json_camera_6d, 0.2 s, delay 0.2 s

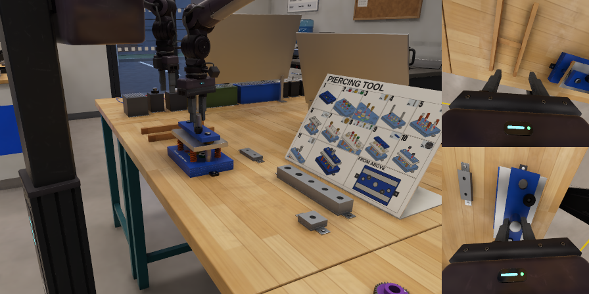R -71 -91 1047, 0 95 32, -73 22 -64, 25. L -199 -219 1284, 1 94 33, 59 26 -76, 60. Base. Camera 403, -1 -94 -33
{"right": {"position": [-0.071, -0.091, 1.047], "rotation": [0.680, 0.234, -0.695, -0.733, 0.223, -0.642], "gripper": 0.025}, "left": {"position": [-0.199, -0.219, 1.284], "rotation": [0.807, -0.203, 0.554, 0.590, 0.260, -0.764], "gripper": 0.060}, "base": [0.000, 0.000, 0.000]}

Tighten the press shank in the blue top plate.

{"right": {"position": [-0.072, -0.092, 1.048], "rotation": [-0.192, 0.316, -0.929, -0.981, -0.052, 0.185], "gripper": 0.018}, "left": {"position": [-0.200, -0.219, 1.284], "rotation": [0.807, -0.203, 0.554, 0.590, 0.260, -0.764], "gripper": 0.060}, "base": [0.000, 0.000, 0.000]}
